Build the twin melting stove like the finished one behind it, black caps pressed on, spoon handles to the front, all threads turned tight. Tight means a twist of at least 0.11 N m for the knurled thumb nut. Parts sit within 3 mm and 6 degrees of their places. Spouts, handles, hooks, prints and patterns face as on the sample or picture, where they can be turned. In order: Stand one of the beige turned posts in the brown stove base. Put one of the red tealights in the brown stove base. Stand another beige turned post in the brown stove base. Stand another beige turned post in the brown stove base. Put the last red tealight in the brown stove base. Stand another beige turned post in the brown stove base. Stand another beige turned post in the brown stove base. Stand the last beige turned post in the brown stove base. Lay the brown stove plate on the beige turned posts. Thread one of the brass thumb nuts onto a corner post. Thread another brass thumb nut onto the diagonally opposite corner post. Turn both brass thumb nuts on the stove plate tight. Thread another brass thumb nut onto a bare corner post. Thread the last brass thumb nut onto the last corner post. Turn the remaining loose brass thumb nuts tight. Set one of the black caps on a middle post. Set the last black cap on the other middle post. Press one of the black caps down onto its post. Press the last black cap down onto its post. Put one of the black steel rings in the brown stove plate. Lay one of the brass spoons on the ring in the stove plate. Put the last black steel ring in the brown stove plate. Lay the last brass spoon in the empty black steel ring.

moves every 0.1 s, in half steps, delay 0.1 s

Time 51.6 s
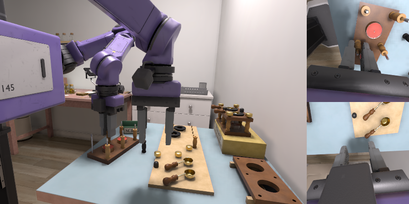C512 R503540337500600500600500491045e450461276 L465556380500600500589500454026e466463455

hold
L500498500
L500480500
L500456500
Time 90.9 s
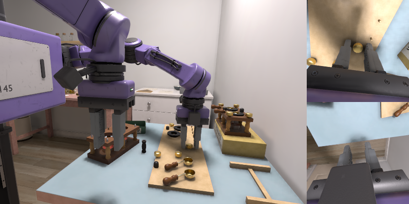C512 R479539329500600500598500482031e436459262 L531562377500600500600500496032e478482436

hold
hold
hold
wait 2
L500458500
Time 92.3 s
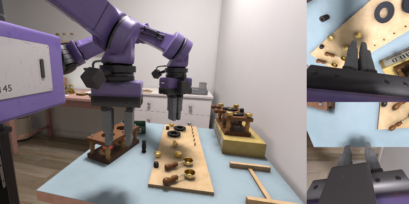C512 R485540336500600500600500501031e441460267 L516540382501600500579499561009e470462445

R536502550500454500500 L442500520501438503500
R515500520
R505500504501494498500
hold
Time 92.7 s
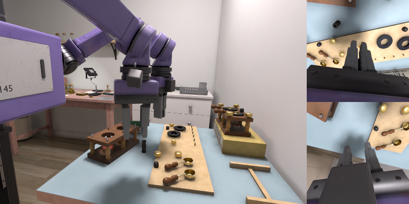C512 R491540345499600499596501527031e449464275 L507540385500600500553500585009e463454449

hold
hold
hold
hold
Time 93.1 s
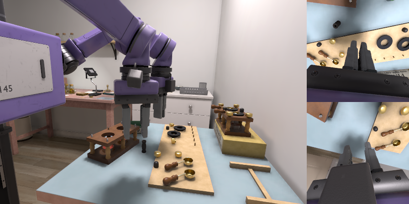C512 R491540345500600500596500527031e449464275 L506540385500600500552500585009e463454449

L516506499499488493519
L530514501498474486500
L541522502499462479500
L542526500498458477500
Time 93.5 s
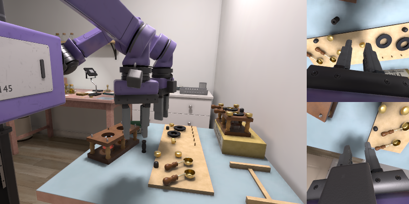C512 R491540345500600500596500527031e449464275 L508541385502600500548499588028e463453449

L538528500496458476500
L533530500494458475500e498488477
L526532501494458475500e498488477
L522536501491458476500
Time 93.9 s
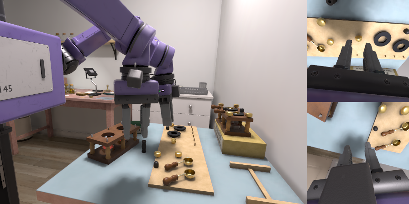C512 R491540345500600500596500527031e449464275 L515546385516599500524496597028e463451445

L517540501491460476500
L513540500490464478500
L507530499493474486500
L503516499495486491500
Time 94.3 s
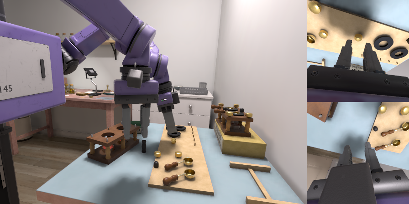C512 R491540345500600500596500527031e449464275 L518552385529596501502499600028e463449440

hold
hold
hold
hold
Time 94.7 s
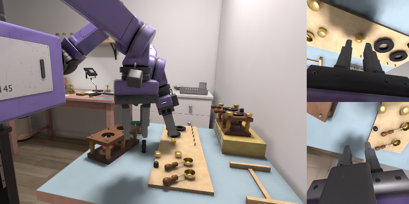C512 R491540345500600500596500527031e449464275 L518553385531595501498500600028e462448437

L499520502
L501538503
L501548503
L501542503e517520488
L500532500
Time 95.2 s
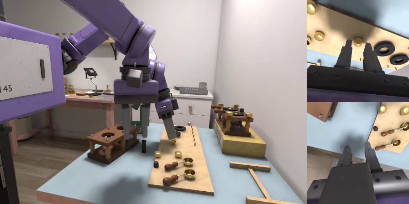C512 R491540345500600500596500527031e449464275 L518557385531595501498500600028e464450436

L499520502
L500512500
hold
hold
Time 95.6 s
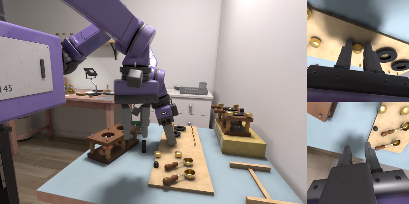C512 R491540345500600500596500527031e449464275 L518562385531595501498500600028e465452435

L500500500500500500481
hold
hold
hold
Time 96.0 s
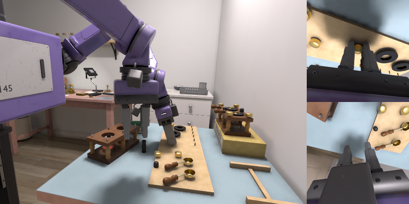C512 R491540345500600500596500527031e449464275 L518562385531595500498500600019e466452434

L500498500
L500484500
L498472499499498502500
L496468498490490508500
L495474496478482514500
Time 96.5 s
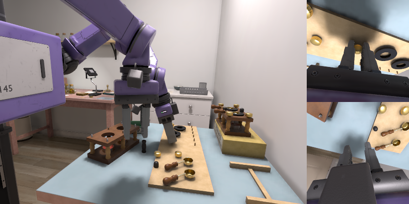C512 R491540345500600500596500527031e449464275 L518560385531595500497500600019e465451435

L495482496468476521500
L498486495465472523500
L498488495464472525500e507538571
L498488495466470526500e506542567
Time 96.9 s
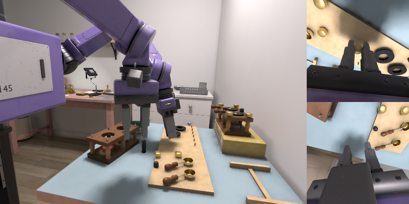C512 R491540345500600500596500527031e449464275 L518557385521597489484515598019e465453443

L497490497467472529500
L499490497469470530500
L498492499468472531500
L500494500470472530500
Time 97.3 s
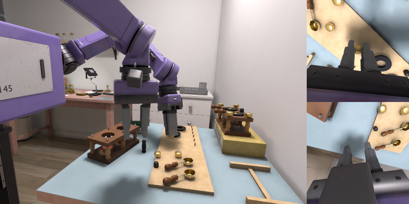C512 R491540345500600500596500527031e449464275 L517555384511596475468527591019e466459453

L500496500471472533500
L502498501473472534500
L503500499472472536500
L501502498472474536500
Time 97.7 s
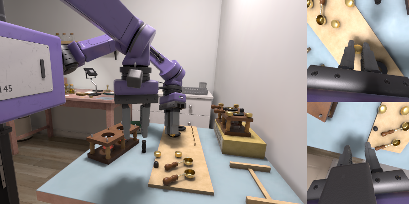C512 R491540345500600500596500527031e449464275 L517555384497591460447533578019e466466460

L499504497474474537500
L496504498476476537500
L497504497477476540500
L497504497477476540500
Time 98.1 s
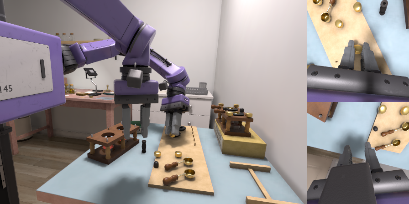C512 R491540345500600500596500527031e449464275 L517555384486583446430531565019e467473463

L497504497479478541500
L495504496479478541500
L495506496480480544500e507548503
L495506496480480544500
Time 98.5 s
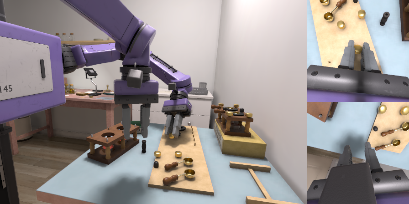C512 R491540345500600500596500527031e449464275 L517556383476572435417520552019e469479464

L497506497482482544500
L497506497482484543500
L497504497487488532500
hold
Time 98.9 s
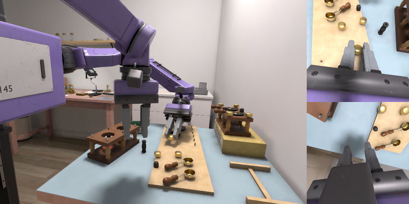C512 R491540345500600500596500527031e449464275 L516557383468558425409504542019e470487464

hold
hold
hold
L500510500
L500518500
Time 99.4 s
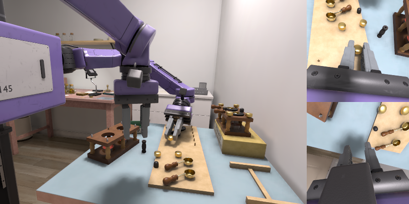C512 R491540345500600500596500527031e449464275 L516557382466555423408500540019e470489463

L500520500
L500516500500500500513
hold
hold
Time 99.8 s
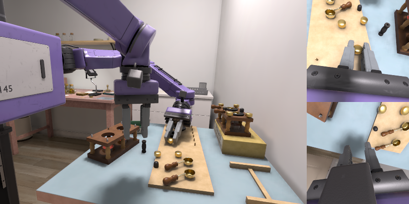C512 R491540345500600500596500527031e449464275 L516559382466555423408500540020e471490462

L500502500
L500500500501500498500
L501494503508506488500
L501488503516510479500
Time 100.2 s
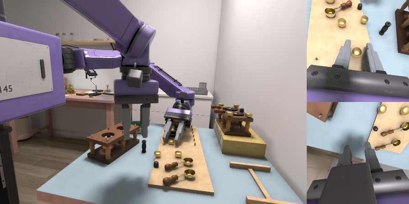C512 R491540345500600500596500527031e449464275 L516560382466555424408500540032e471490462

L501482503525514470500
L501482503529516467500
L501484503529518465500
L501484503529520465500
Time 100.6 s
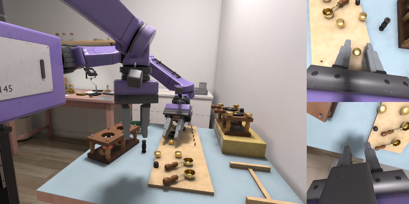C512 R491540345500600500596500527031e449464275 L516558383471569433412508547032e470484462

L501484503530522468500e494448484
L501484503530522468500e497450479
L501486503531524470500
L501486503531524470500
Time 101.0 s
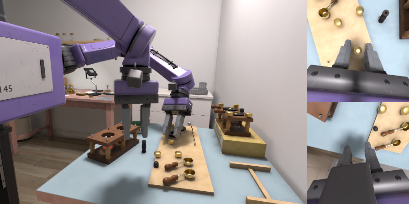C512 R491540345500600500596500527031e449464275 L516556383477583449421515559032e470475459

L501486503532524473500
L501484503532524473500
L501484503533524476500
L501482503533526476500
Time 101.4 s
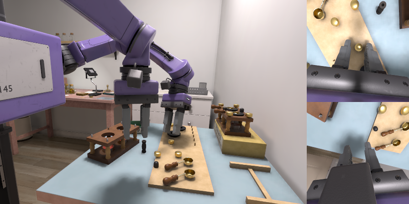C512 R491540345500600500596500527031e449464275 L517553384485593467432515572032e469467454

L501482503534526478500
L501478503536526479500
L499478502535526481500
L500476500534526483500e490464447
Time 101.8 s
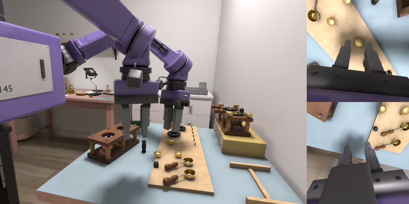C512 R491540345500600500596500527031e449464275 L517550384494599487444508583032e468459446

L500482500526518488500e493478464
hold
hold
hold
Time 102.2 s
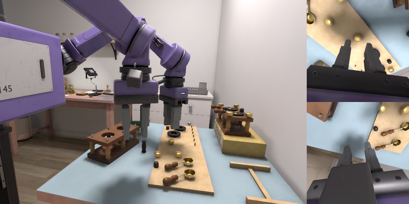C512 R491540345500600500596500527031e449464275 L517548384500600500452500588032e466454439

hold
hold
L502544501
L504582502
L503598503
